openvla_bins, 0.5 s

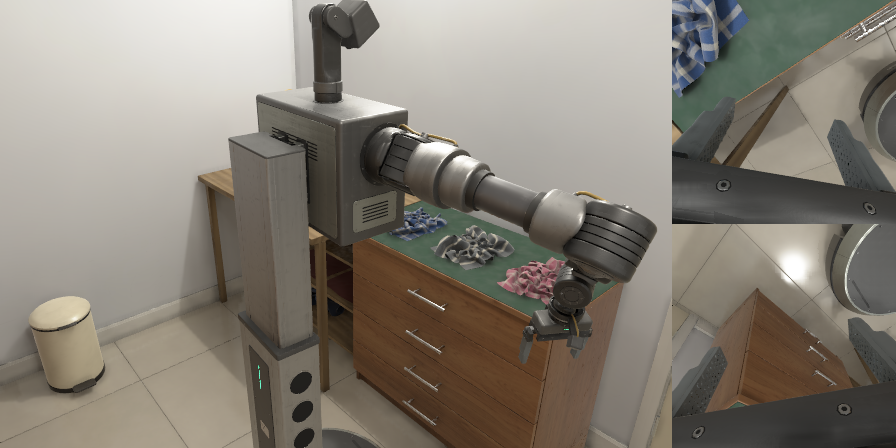R 472 288 1167, -1 81 59, -99 7 -10, 110. L 191 -21 1865, 5 80 60, -14 60 -79, 84. Base. Camera 1670, -2 -91 -41

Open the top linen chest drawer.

128 128 128 128 128 128 255 121 138 110 120 93 70 182 128 128 128
